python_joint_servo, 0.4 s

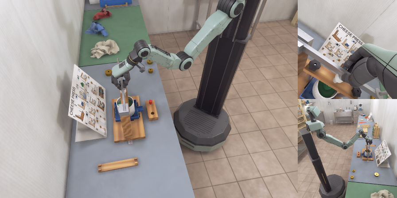R joints 24 43 89 -14 -95 16, 719 -323 1118, 2 -3 -100, 69 -72 4, 6, tips 20 42 149, 30 67 151, 8 68 150, -13 52 67. Torso joints 698. Base. Camera 1307 311 1969, -53 -39 -75, -58 82 -3
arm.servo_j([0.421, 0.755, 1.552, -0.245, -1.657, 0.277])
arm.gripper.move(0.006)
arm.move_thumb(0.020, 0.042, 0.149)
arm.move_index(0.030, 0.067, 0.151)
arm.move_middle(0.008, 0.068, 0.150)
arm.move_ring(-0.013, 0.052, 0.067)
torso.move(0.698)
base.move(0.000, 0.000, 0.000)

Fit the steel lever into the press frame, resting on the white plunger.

arm.servo_j([0.421, 0.755, 1.550, -0.245, -1.657, 0.279])
arm.gripper.move(0.008)
arm.move_thumb(0.020, 0.042, 0.148)
arm.move_index(0.030, 0.068, 0.151)
arm.move_middle(0.009, 0.068, 0.150)
arm.move_ring(-0.013, 0.052, 0.068)
